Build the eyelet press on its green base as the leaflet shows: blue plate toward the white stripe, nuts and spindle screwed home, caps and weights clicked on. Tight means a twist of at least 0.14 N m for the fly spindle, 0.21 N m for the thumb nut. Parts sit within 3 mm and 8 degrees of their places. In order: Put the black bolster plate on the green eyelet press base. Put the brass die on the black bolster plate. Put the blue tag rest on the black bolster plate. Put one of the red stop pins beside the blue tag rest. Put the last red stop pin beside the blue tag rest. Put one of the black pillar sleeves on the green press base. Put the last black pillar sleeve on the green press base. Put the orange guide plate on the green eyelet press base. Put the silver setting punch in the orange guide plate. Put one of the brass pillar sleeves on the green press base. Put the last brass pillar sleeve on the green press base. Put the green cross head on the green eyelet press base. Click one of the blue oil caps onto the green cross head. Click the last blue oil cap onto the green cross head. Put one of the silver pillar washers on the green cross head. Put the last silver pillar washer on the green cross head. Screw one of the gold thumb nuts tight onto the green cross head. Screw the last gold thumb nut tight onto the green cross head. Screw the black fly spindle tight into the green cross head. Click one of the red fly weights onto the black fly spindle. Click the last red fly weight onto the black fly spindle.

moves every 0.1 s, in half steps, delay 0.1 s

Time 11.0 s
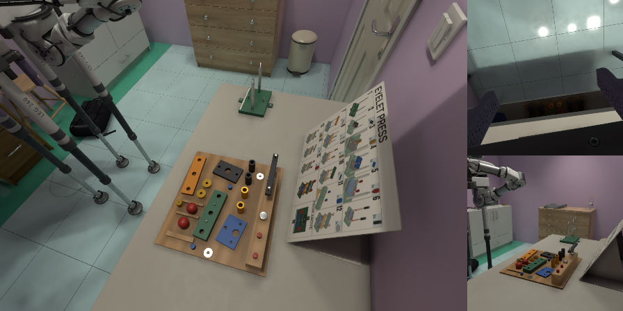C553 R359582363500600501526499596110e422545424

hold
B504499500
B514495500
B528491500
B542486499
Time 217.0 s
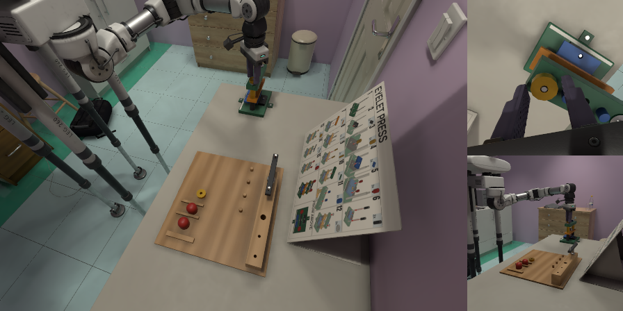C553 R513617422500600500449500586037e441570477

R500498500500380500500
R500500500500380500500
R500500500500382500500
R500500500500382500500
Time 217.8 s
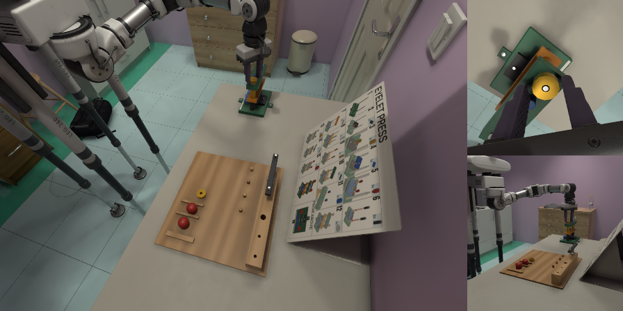C553 R513617422500600500421500438037e440562477

R500500500500382500500
R500498500500382500500
R500498500500380500500
R500500500500380500500
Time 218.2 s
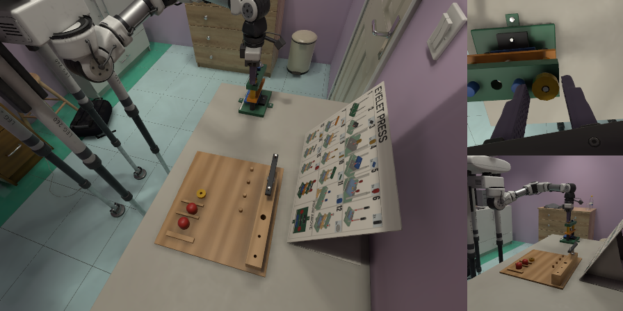C553 R513617422500600499494499400037e439557475

R500500500500382500500e497498500
R500500500499382501500
R500500500497382500500e499500501
R500498500500380500500e500504503
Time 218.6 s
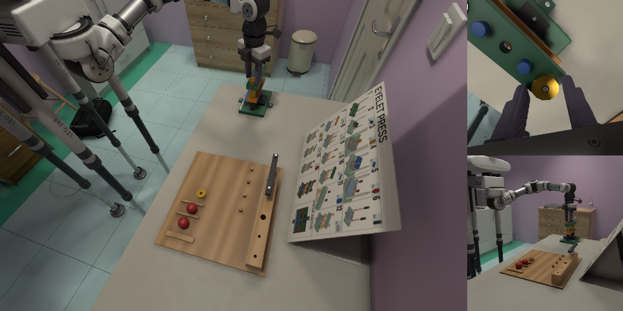C553 R512617422499600499570500429037e439555475

R500500500500380500500
R500502500500382500500
R500500500500390500479
R500498500499428501500
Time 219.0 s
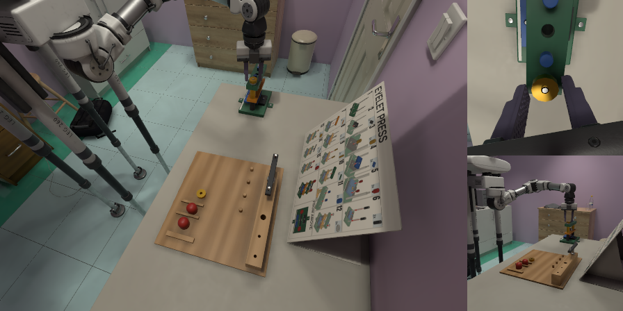C553 R513617422500600499600500506037e438553474

R500500500499470501500
hold
hold
hold
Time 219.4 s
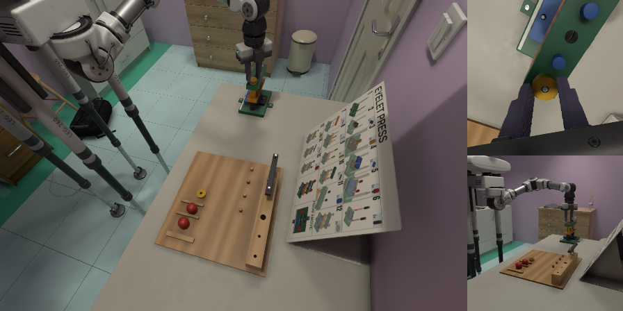C553 R512616422500600499593501538027e438551474

R500502500500508500500
R500502500501544499500
R500502500501584499500
R500502500501608499500
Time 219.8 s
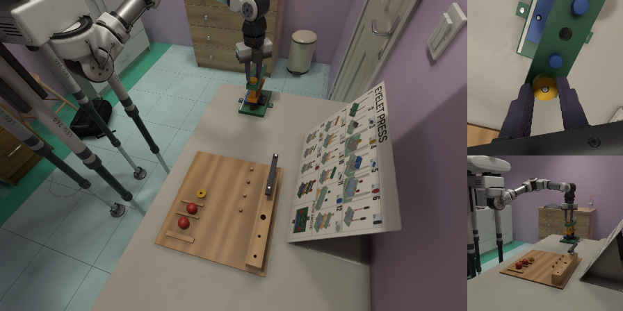C553 R513617422500600499598500519027e438551474

R500502500500612500500
R500502500500612500500e505534510
R500502500500612500500
R500502500500612500500
